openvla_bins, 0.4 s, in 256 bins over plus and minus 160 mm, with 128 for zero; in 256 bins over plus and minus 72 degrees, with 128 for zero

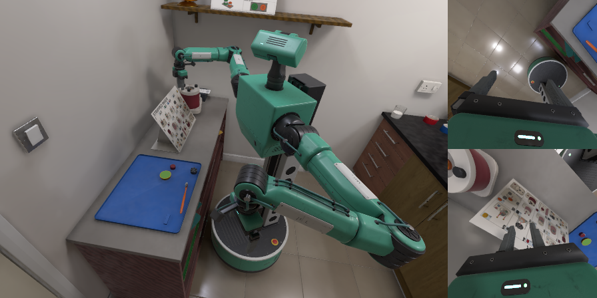R -284 -409 1410, -7 77 64, 62 53 -58, 32. L 51 242 637, -6 77 63, -37 -61 71, 110. Base. Camera 900, 7 -77 -63

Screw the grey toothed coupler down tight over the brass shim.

134 193 71 132 90 95 75 128 128 128 128 128 128 255 128 128 128
